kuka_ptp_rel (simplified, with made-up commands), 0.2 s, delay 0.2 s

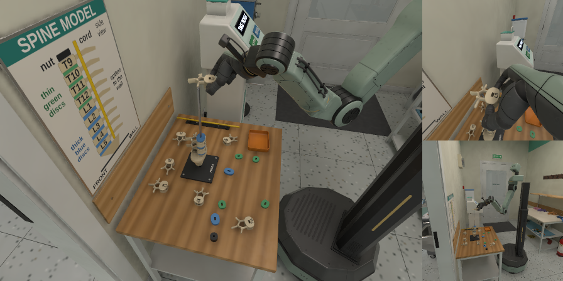R joints -56 28 107 -55 -108 100, 557 378 442, 57 29 -77, 48 -88 2, 27, tips 22 24 129, 22 87 130, 8 53 76, -14 51 67. Torso joints 737. Base. Camera 179 884 825, 42 -57 -71, -81 -59 -1

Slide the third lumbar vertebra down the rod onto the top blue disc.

PTP_REL {A1 0.75, A2 1.73, A3 -2.74, A4 0.56, A5 -0.53, A6 0.93}
GRIP(12.0)
